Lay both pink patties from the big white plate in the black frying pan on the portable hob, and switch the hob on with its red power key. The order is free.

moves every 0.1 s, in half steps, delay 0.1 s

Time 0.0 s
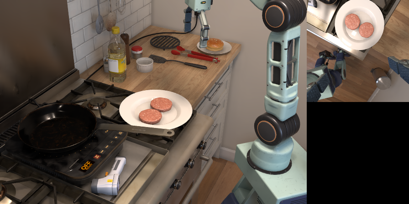C534 R542647573500600500471500596138e594598506

hold
R492510497500496500500
R482526496500492500494
R467546491500484500500
R451564488500476500489
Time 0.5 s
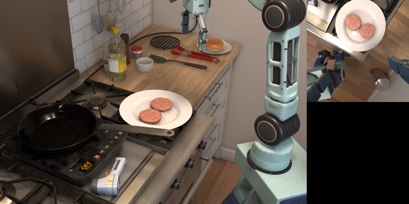C534 R538653573500600500465500594132e593598507

R444576486500474500500
R442582485500472500496
R444582486499470502500
R444580486499470502494
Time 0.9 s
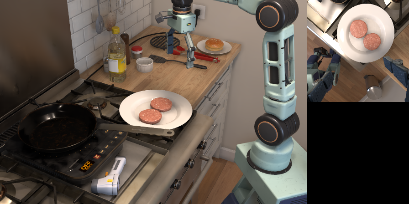C534 R525670570501600500445501584123e588599510

R446580486499470502500
R446582486501468503495
R449582487502468501500
R451580488500470500500
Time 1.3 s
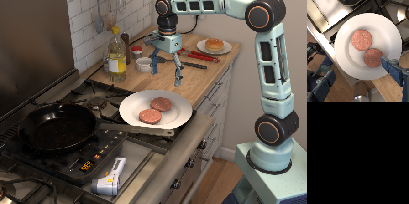C534 R513688567501600500427500568113e581601515

R453582489499474502497
R457584490499478502495
R465574491501482503500
R475556494501486503500
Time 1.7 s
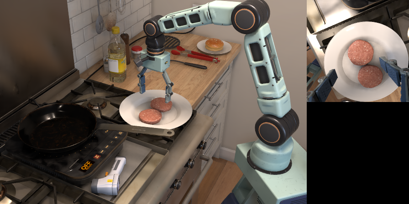C534 R504706565501600500416501555108e572606520

R489532496
R496512499500498500500
hold
hold
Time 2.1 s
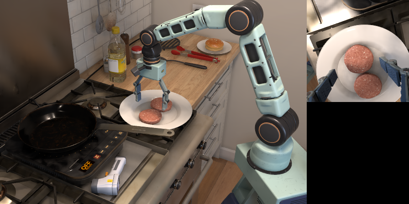C534 R502710565500600500414501551108e570607522

R500502500
R500518500
R497536501
R497552501
R497558501
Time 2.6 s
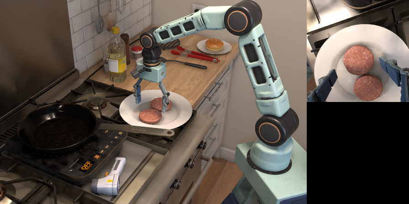C534 R502716565500600500414500552108e568608523

R498548499
R498534499
R500516500
hold
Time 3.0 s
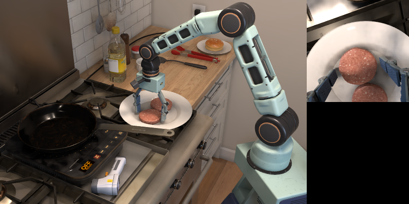C534 R501725565500600500414501552108e565610526

hold
R500500500
R500500500500500500460e506500506
R500500500500500500460
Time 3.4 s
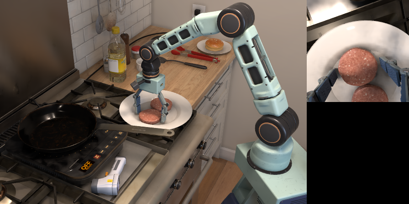C534 R501725565500600500414500552108e566610526

R502500501500500500460
R500500500500500500462
hold
hold
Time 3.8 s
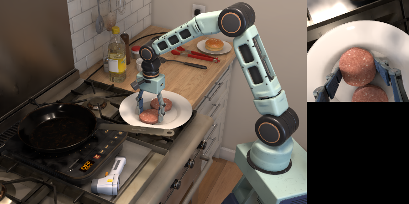C534 R502725565500600500414500552071e566610526

hold
hold
hold
hold
R500484500
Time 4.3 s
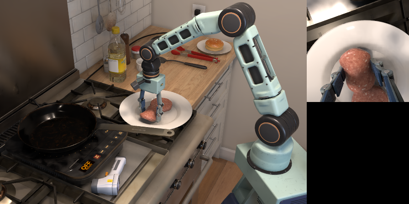C534 R502725565500600500414500552062e566610526

R498464499
R492440497
R489428494
R487436494
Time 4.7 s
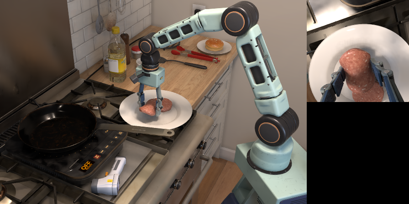C534 R500713564500600500414500552062e569608523

R489456494
R494480498
R497494501
hold
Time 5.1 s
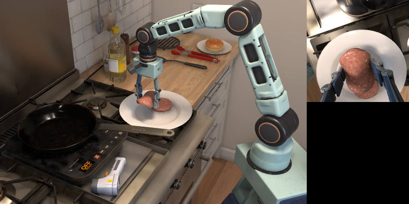C534 R499707564500600500414500552062e569607522

R500500500
R497498497
R482490490497504503500
R462482481496508505500
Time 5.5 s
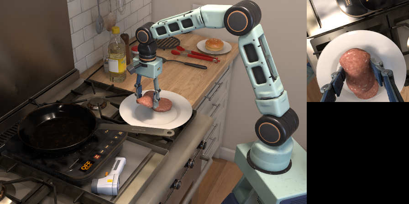C534 R497707563499600499415500553062e569608522

R436474470493512508500
R416468460490516511500
R408472455488518511500
R404478451490518511500
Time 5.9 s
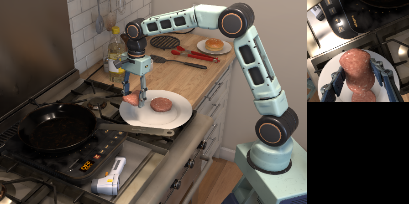C534 R480701555492599493422498562062e563611523

R403484451489520513500
R402488453489520513500
R403496455489520513500
R402500453489518513500
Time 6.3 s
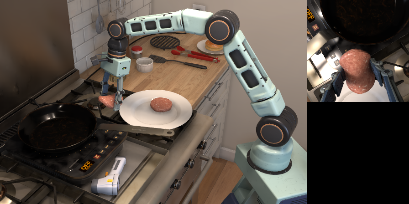C534 R459698545482598487432497573062e552617523

R403500451489518513500
R401498450489520513500
R403500455489520513500
R403500455489518513500
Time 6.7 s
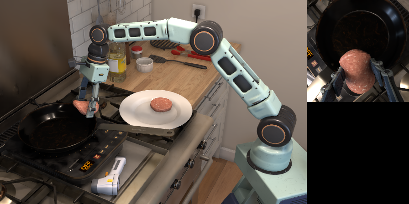C534 R437698535471594483443498582062e541626522

R403506455489518513500
R408512455489518513500
R425516465492516512500
R449514477495512509500
